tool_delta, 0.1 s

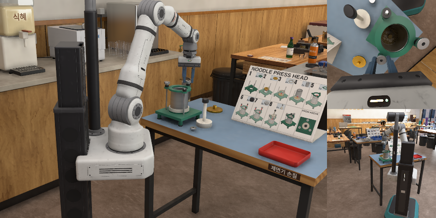R 138 462 1852, 0 100 0, -100 0 1, 29. Base. Camera 656, 1 32 95, 100 -3 0

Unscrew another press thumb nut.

R500500500500500438471 B500500500
